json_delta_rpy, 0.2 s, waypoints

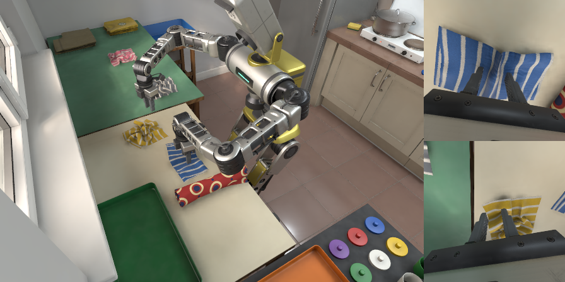R 417 -318 97, 0 0 -100, -35 94 0, 29. L 371 -10 18, -1 0 -100, 8 100 0, 45. Base. Camera 645 728 919, -33 -61 -72, -88 47 0

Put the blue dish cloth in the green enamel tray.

{"right": {"position": {"x": -0.1, "y": 0.0, "z": 0.2}}, "left": {"position": {"x": 0.0, "y": 0.0, "z": -4.0}, "rotation": {"roll": 0.0, "pitch": 0.0, "yaw": 0.1}}, "base": {"forward": 0.1, "left": 0.1, "turn_left": 0.0}}
